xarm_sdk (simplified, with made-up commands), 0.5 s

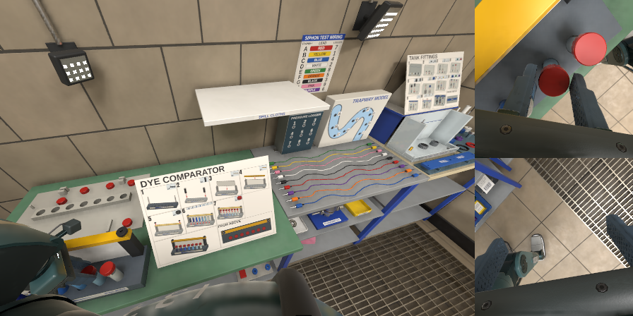R 201 -368 864, 33 1 -94, -2 -100 -1, 110. L 158 446 915, 21 -12 -97, -47 -88 1, 38. Base. Head 15 40. Camera 111 22 1439, 74 20 -64, 26 -97 0
right.set_servo_cartesian([200.8, -368.4, 863.8, -179.2, -19.2, -1.2])
right.set_gripper_position(850)
left.set_servo_cartesian([157.7, 445.8, 914.9, 179.6, -13.7, -27.9])
left.set_gripper_position(293)
base.move(0.0, 0.0, 0.0)
head.move(15.0, 40.1)

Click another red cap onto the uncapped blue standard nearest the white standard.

right.set_servo_cartesian([200.8, -368.5, 863.6, -179.2, -19.2, -1.2])
left.set_servo_cartesian([161.6, 450.1, 979.3, 179.5, -13.9, -26.4])
base.move(0.0, 0.1, 0.0)
